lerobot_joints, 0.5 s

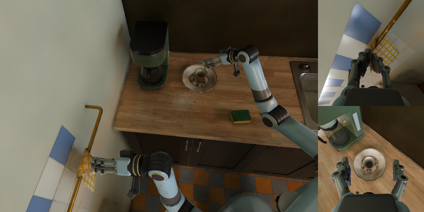R joints 79 3 63 5 -87 -4, 797 -256 215, 76 4 -65, 6 -100 0, 104. L joints 71 16 100 -28 -95 -46, 624 486 355, 68 69 -25, 22 -51 -83, 3. Torso joints 335. Camera 311 402 1034, 45 -27 -85, -61 -79 -6
{"right_j1.pos": 79.1, "right_j2.pos": 2.7, "right_j3.pos": 62.8, "right_j4.pos": 4.7, "right_j5.pos": -87.1, "right_j6.pos": -3.6, "right_grip.pos": 100, "left_j1.pos": 70.5, "left_j2.pos": 16.0, "left_j3.pos": 100.4, "left_j4.pos": -27.8, "left_j5.pos": -95.5, "left_j6.pos": -46.4, "left_grip.pos": 3, "t1.pos": 334.6}

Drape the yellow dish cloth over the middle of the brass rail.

{"right_j1.pos": 79.0, "right_j2.pos": 2.7, "right_j3.pos": 62.8, "right_j4.pos": 4.7, "right_j5.pos": -87.1, "right_j6.pos": -3.6, "right_grip.pos": 100, "left_j1.pos": 64.9, "left_j2.pos": 17.0, "left_j3.pos": 103.4, "left_j4.pos": -26.9, "left_j5.pos": -94.4, "left_j6.pos": -22.1, "left_grip.pos": 0, "t1.pos": 334.5}
